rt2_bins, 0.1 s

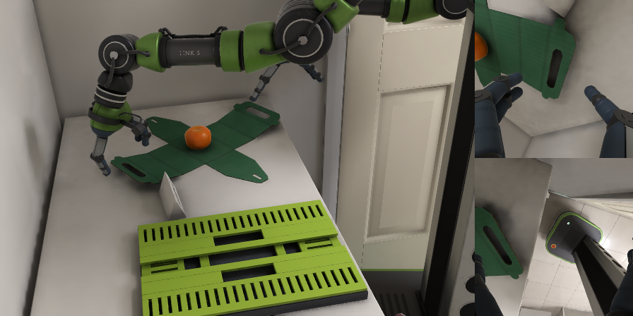R 345 -190 52, -2 -1 -100, -82 -57 2, 126, tips 0 -103 127, 12 102 129, -12 102 129. L 698 154 71, -3 -32 -95, 59 76 -28, 89, tips 0 54 146, 12 -52 147, -12 -53 147. Base. Camera 377 1190 686, 7 -85 -52, -100 -5 -4

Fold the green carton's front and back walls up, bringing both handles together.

0 121 125 126 128 128 122 0 128 128 128 128 128 128 128 128 128 128 127 129 115 128 132 94 128 123 128 128 132 128 128 132 128 128 128 128
